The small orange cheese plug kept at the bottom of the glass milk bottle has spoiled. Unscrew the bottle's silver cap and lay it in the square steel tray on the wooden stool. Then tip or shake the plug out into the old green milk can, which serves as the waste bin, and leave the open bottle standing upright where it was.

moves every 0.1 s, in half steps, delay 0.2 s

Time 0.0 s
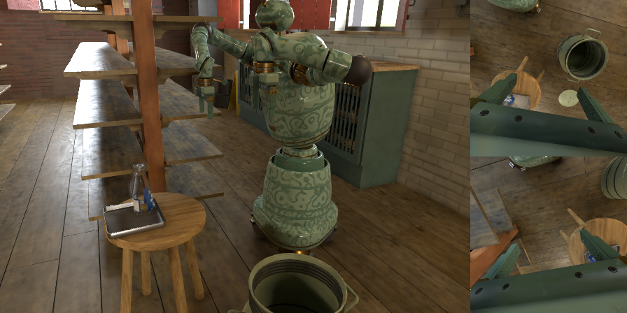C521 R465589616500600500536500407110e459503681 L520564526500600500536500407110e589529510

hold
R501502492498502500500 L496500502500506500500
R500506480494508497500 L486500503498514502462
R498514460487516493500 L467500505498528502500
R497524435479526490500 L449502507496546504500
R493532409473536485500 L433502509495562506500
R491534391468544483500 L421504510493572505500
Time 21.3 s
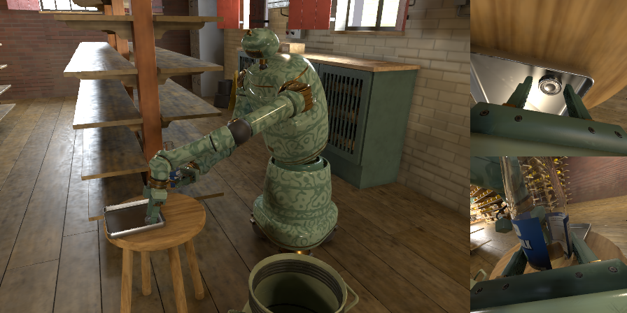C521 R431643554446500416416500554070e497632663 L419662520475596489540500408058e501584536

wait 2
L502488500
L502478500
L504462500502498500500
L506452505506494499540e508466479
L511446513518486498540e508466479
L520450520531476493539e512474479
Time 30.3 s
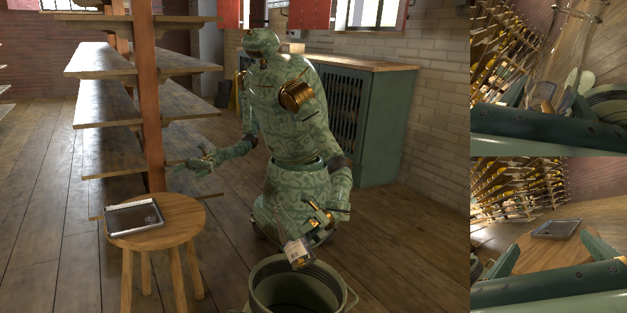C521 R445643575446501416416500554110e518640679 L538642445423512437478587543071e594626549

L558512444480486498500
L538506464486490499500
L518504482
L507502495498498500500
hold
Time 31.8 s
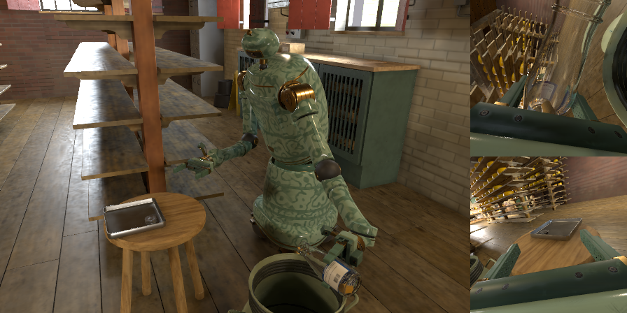C521 R445643575446500416416500554110e518640679 L555650427432512428516599502071e585622536

L482510498497512447500
L476506501495514447500
L470506503493518449500
L463504504489522449500
L459502506485526450500
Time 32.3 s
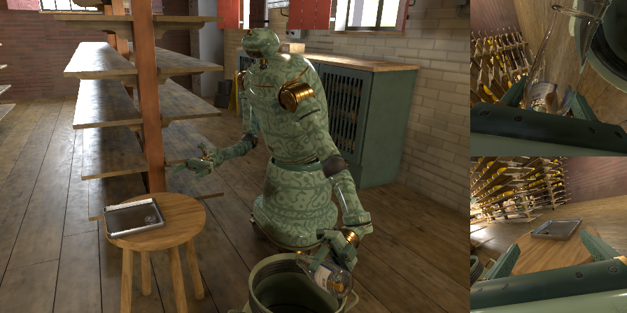C521 R445643575446500416416500554110e518640679 L550653427437539433556582494071e591618534

L457498510481528454500
L459496512476526459500e507484489
L464494518471524469500e512498505
L467490525464524478500
L475488528463520488500
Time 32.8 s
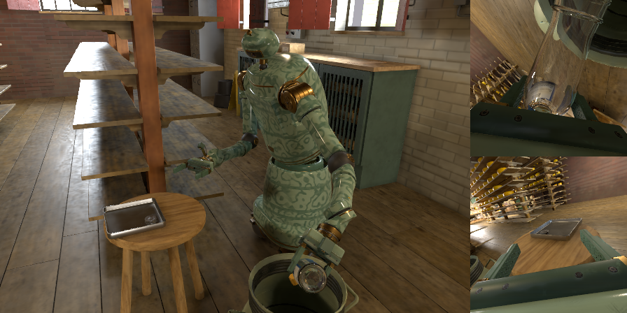C521 R445643575446500416416500554110e518640679 L538654429444556439582545465071e594613530

L481486524466516494500
L490488517476512497500
L495492512484506498500
L497494506492502501500
hold
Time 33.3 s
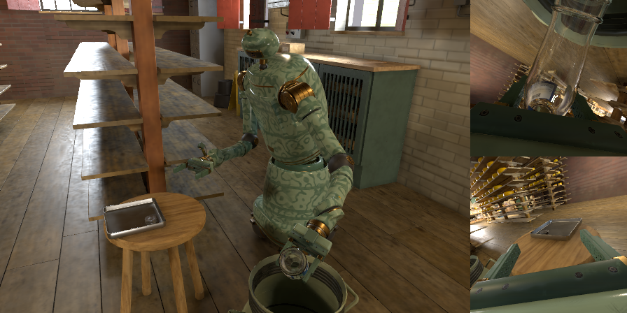C521 R445643575446500416416500554110e518640679 L533652434439544434579525444071e595617536

L500498502
hold
hold
L502496500
L500496502
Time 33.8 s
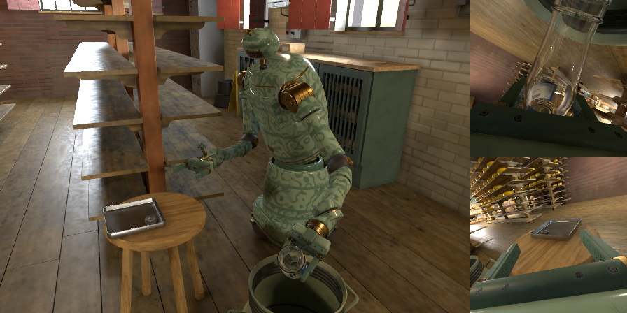C521 R445643575446500416416500554110e518640679 L533652435439541433579523443071e595619538

L491494507507498507500
L480492518514494518500
L460490532527490531500
L443486546538484544500
L427480559548480555500
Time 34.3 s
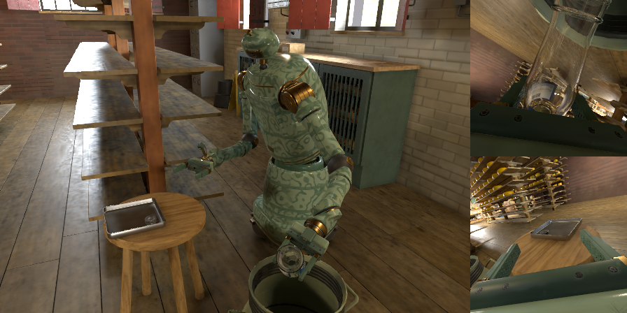C521 R445643575446500416416500554110e518640679 L531652436438541434578530446071e595619538

L417478566556478564500e457548544
L412478567557476566500e440554552
L413478565557476566500e430554557
L414478567558478564500e423550560
L412478569558480560500
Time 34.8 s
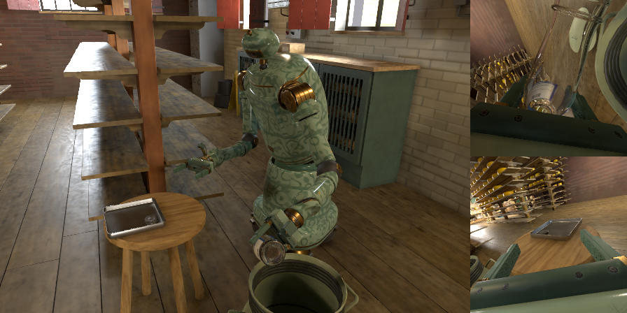C521 R445643575446500416416500554110e518640679 L511648451429536439555582484071e586629548

L408480573557486550500
L403482576556494538500
L401484582553502528500
L396484586550508521500e425504526
L396486586550512517500e427500521
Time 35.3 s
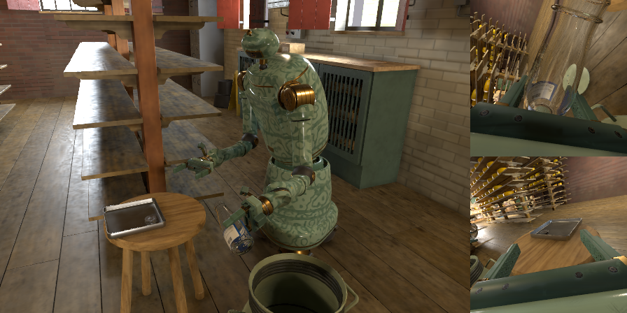C521 R445643575446500416416500554110e519640679 L487643470422531445510592538071e565639562

L396486588551514515500
L396484588551512515500
L396482588550512517500
L396482588550514517500
L396482588550514517500e434482517
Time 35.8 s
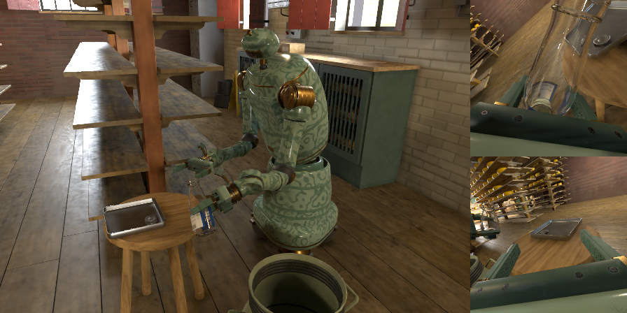C521 R445643575446500416416500554110e519640679 L460640492412537469502566575071e546639568

L398482588551514515500e431478521
L400482588549512515500
L403484584543512513500
L405486581537512510500
L412492575527510507500
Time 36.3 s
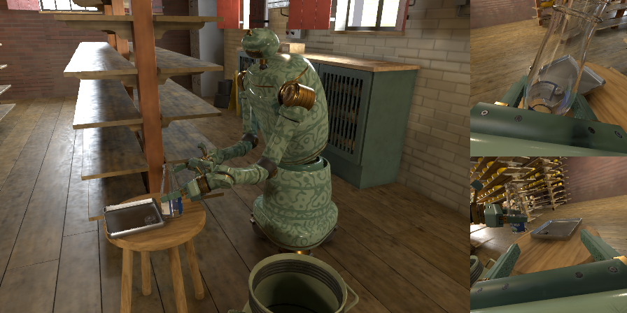C521 R445643575446500416416500554110e519640679 L430636517405531500506522597071e525632573

L418498572518510502500
L429508561512508501500
L443516548508506501500
L462530532504504500500
L480538518502502498500
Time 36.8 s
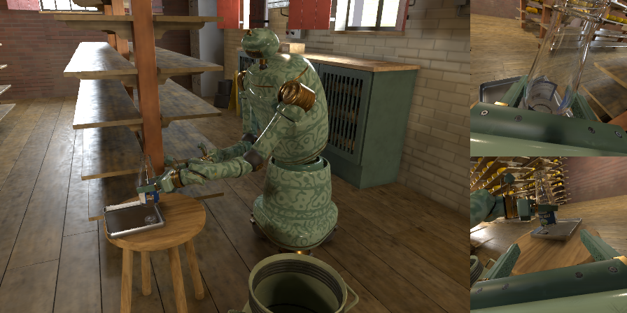C521 R445643575446500416416500554110e519640679 L407636536404526514515502599071e514626575

L495538506
L502534500
L504524498
L502514498
hold
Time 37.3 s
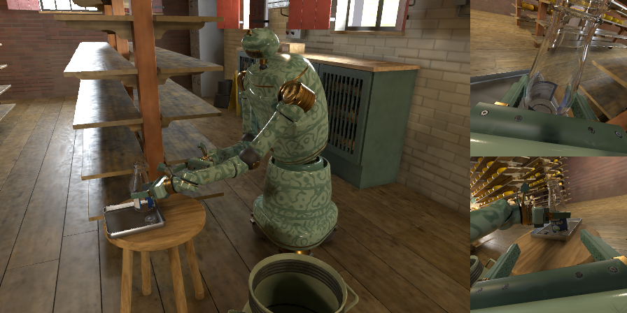C521 R445643575446500416416500554110e518640679 L403645539405526516517500599071e513625574

L502502500500500500500
hold
hold
hold
L502504500500500498539
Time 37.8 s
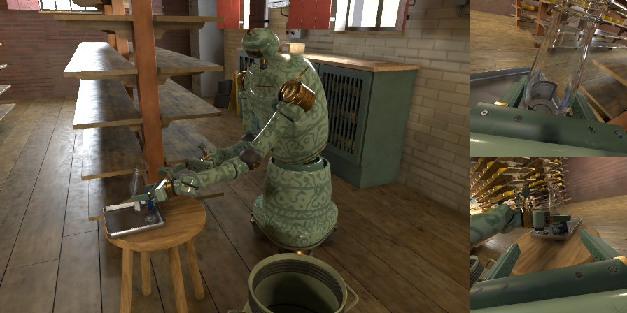C521 R445643576446500416416500554110e518640679 L403646539405525516517500599071e513625574

hold
hold
hold
L502496500
L512494499
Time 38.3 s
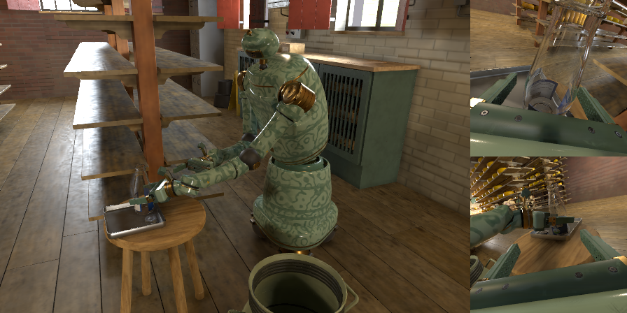C521 R445643576446500416416500554110e518640679 L403647539405526516517500599110e513625574

L524492497
L543486492
L559482490e534524524
L571476489
L575470490
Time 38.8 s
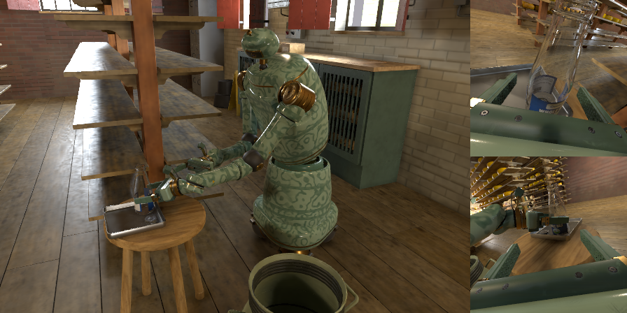C521 R445643575446500416416500554110e518640679 L410645538405526516517500599110e517628575

L576460488
L570450487
L559442490
L547442493
L533454493
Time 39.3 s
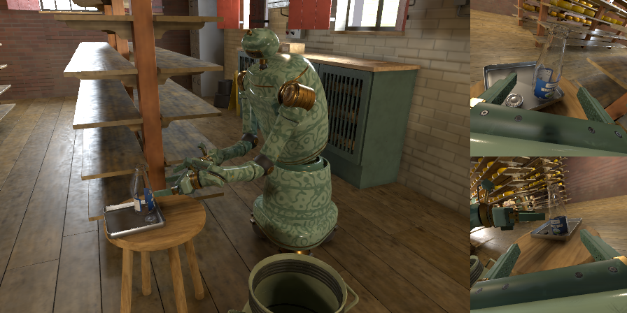C521 R445643575446500416416500554110e518640679 L430633535405526516516500599110e529635579

L521468496
L510484499
hold
hold
hold
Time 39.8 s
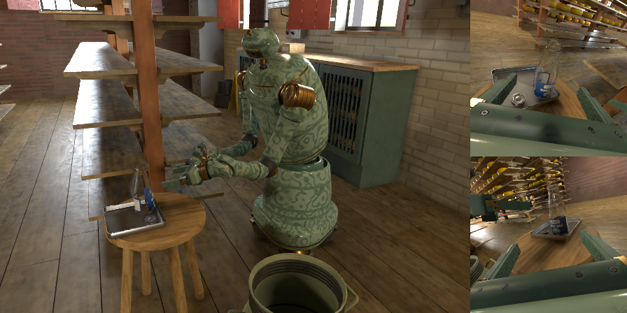C521 R445643576446500416416500554110e518640679 L435627534405526516517500599110e531636578

hold
L500496500
hold
L500498500
hold
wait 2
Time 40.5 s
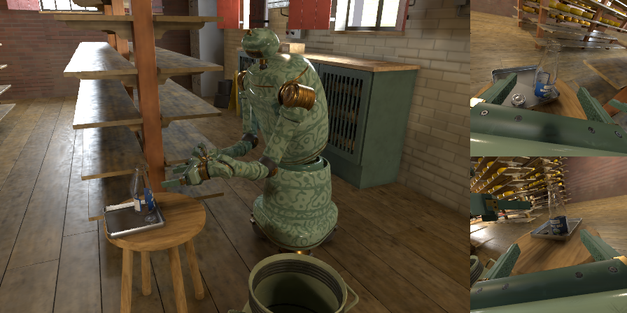C521 R445643575446500416416500554110e518640679 L435627534405526516517500599110e531636578

hold
hold
hold
hold
hold
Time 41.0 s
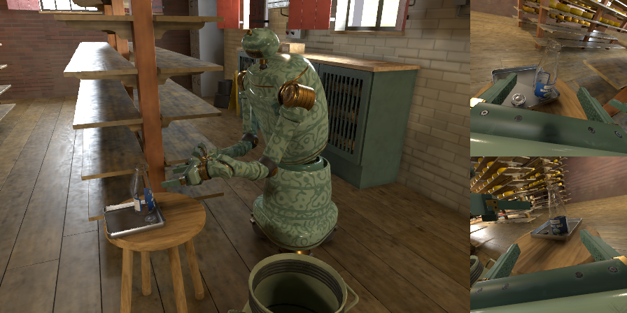C521 R445643575446500416416500554110e518640679 L435627534405526516517500599110e531636578

done
